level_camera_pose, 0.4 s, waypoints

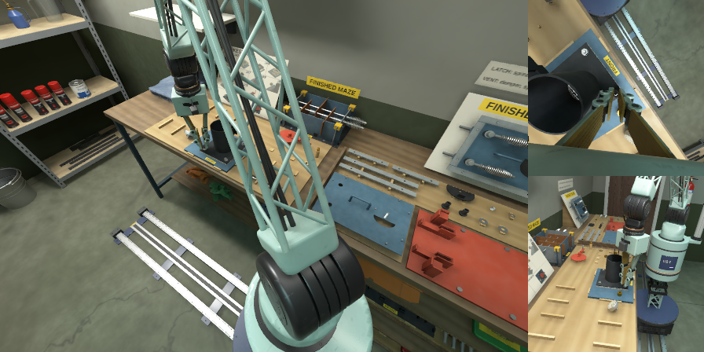R -267 613 743, 0 100 0, -98 0 -21, 11. Base. Camera 678, 0 74 67, 100 0 0
R433653436500600500402500479011 B500500500

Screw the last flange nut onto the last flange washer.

R433655436500600500402500479000
